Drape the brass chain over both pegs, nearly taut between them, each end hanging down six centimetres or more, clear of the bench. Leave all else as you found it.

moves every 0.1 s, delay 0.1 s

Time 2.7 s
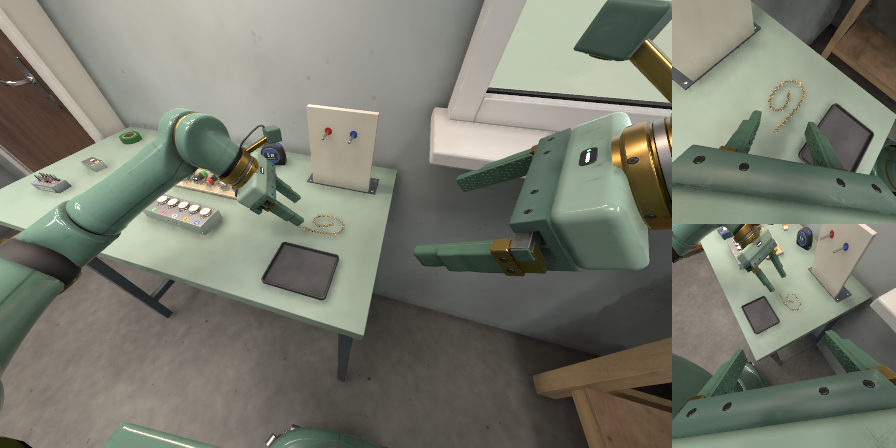C547 R532545295452573548559486580110e620541265 L481583338560579513521500402062e394569292

hold
L501502500500500500472
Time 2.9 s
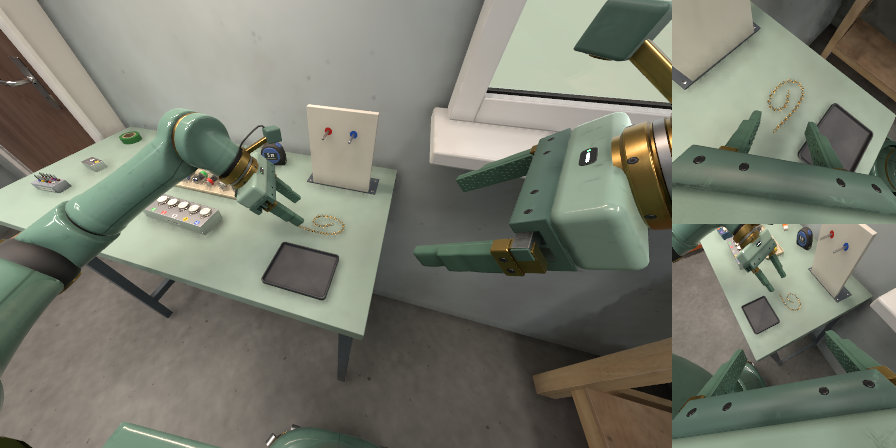C547 R532545295452573548559486580110e620541265 L481583338560579513521500402062e394569292

L504514501
L507527501
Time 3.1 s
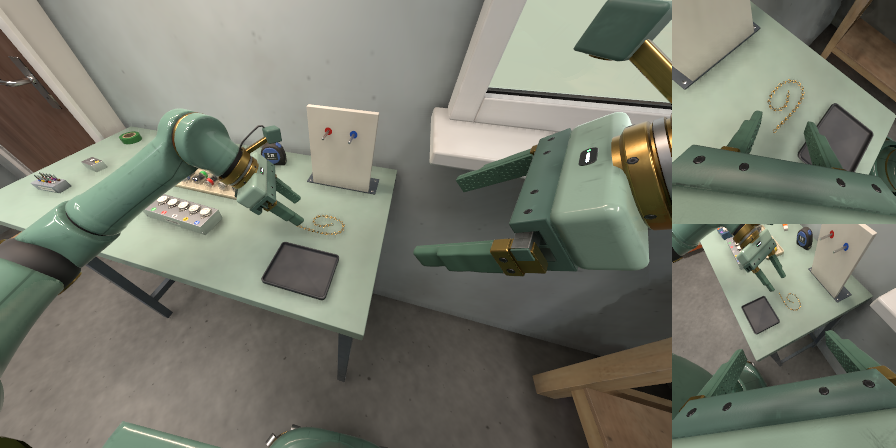C547 R532545295452573548559486580110e620541265 L481584338560579513521500402045e394569292

L505529500
L502523500
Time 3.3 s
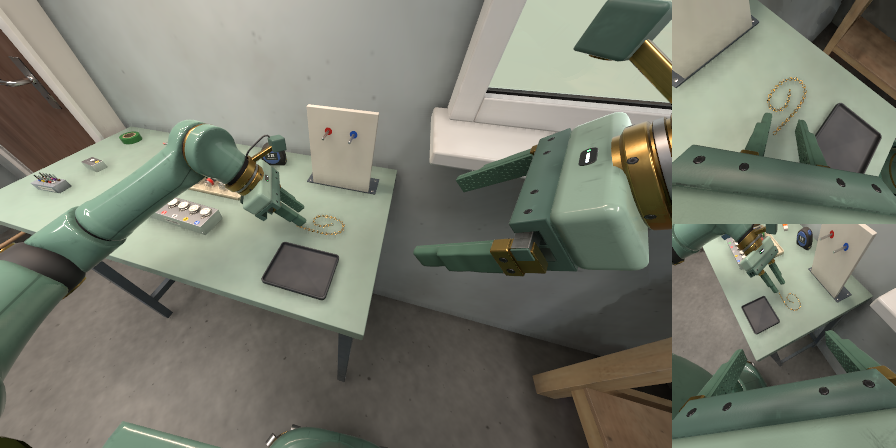C547 R532545295452573548559486580110e620541265 L483591339560579512521499402034e395573290

L501513499
L500506499
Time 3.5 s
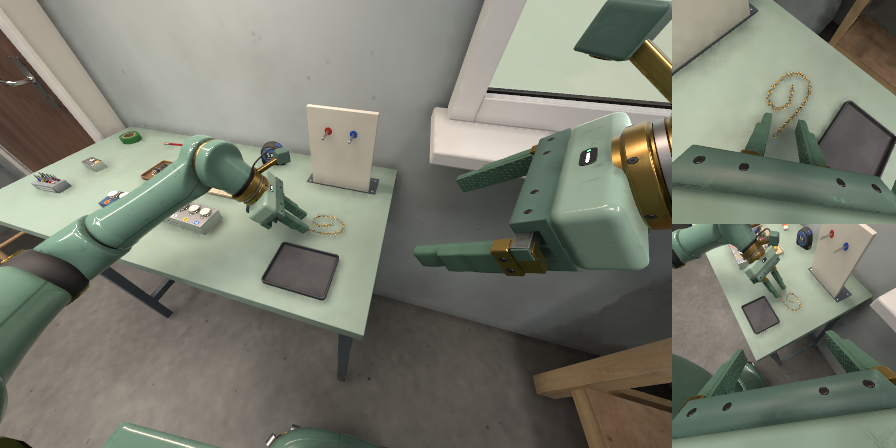C547 R531545295452573548559486580110e620541265 L483595339560579512521500402034e395574290

hold
L500500500
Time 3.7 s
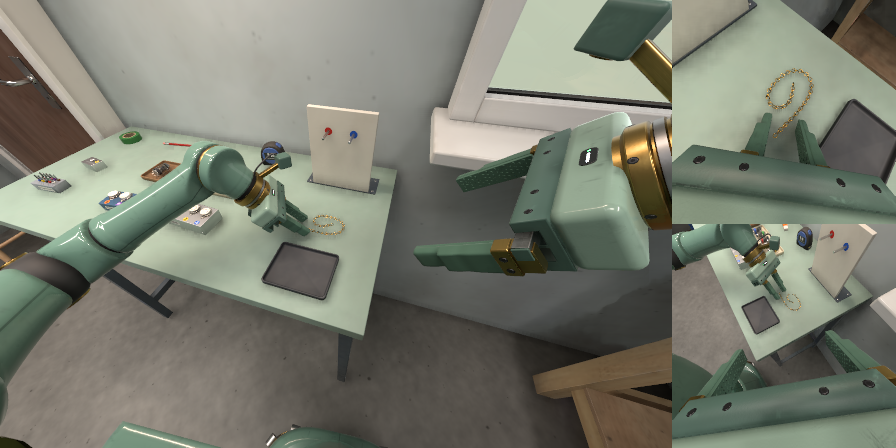C547 R532545295452573548559486580110e620541265 L483596339560579513521500402034e395575289

L500500500500500500466
hold
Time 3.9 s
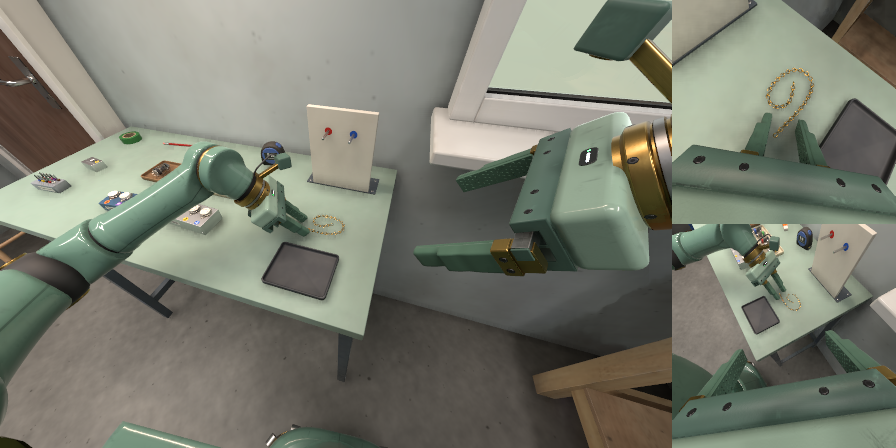C547 R531545295452573548559486580110e620541265 L483596339560579513521500402034e395575289

hold
hold
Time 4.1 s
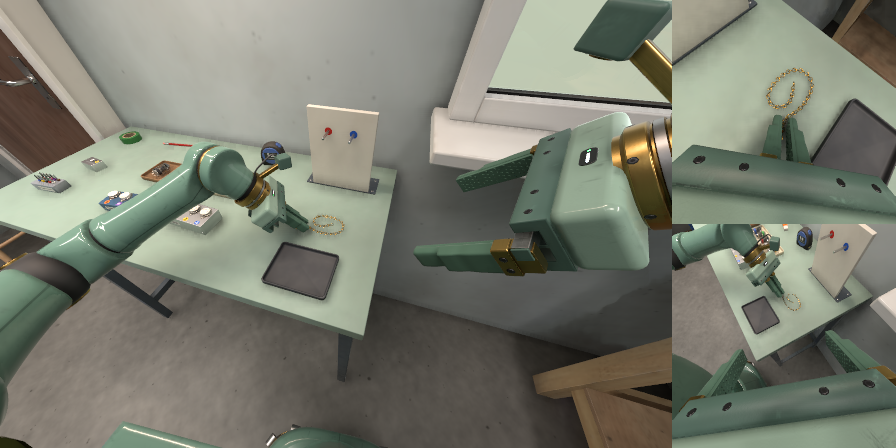C547 R532545295452573548559486580110e620541265 L483596339560579512521500402005e395575289

hold
hold
L501492500501498500500
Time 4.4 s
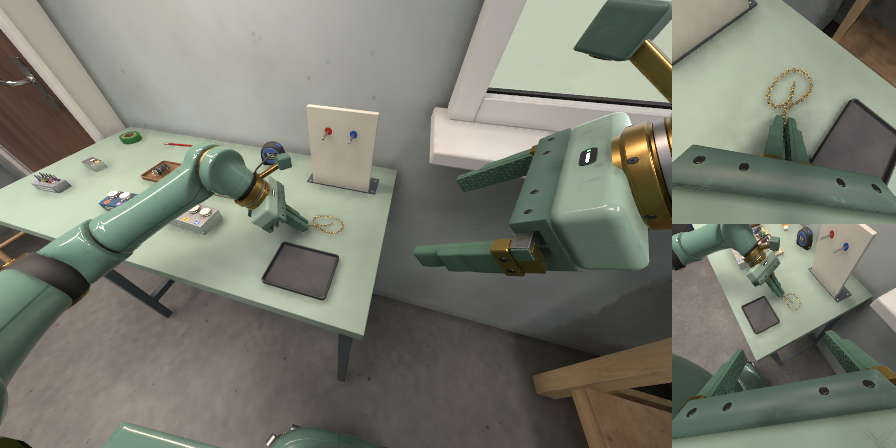C547 R532545295452573548559486580110e620541265 L483596339560579513521500402005e395575289

L502482500501496500500
L504467501501494500500
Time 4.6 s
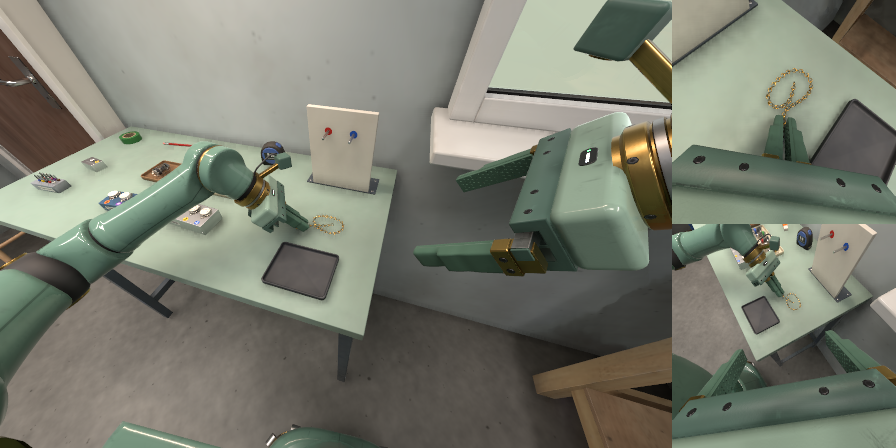C547 R531545295452573548559486580110e620541265 L483594339560579514523500403005e395574290

L507455502500492499500
L512449502500492499500
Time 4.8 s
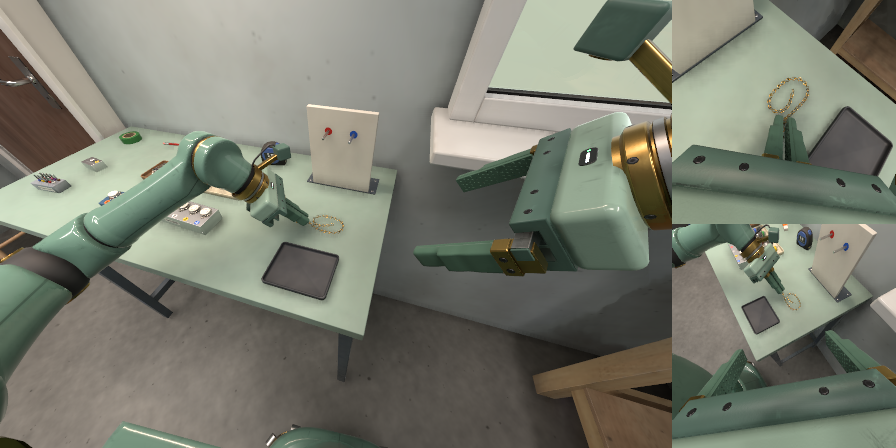C547 R531545295452573548559486580110e620541265 L484589339559579517526501404005e396572291

L515447503501491499500e518480522
L516447504501491499500e521478523
